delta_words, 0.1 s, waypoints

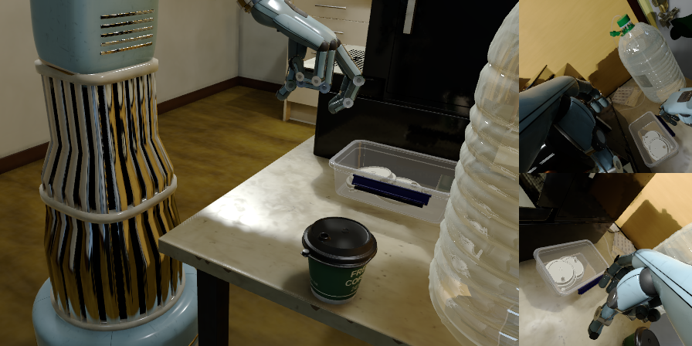R 86 215 736, -14 99 2, 98 15 -14, 66, tips 16 48 128, 26 130 127, 7 130 127, -10 63 72, -21 61 63. L 81 -41 888, 0 100 0, -85 0 52, 108, tips 16 -23 126, 25 -155 127, 6 -155 127, -11 -156 122, -28 -156 103. Camera 410, 2 43 90, 100 -4 0

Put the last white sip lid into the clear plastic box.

done
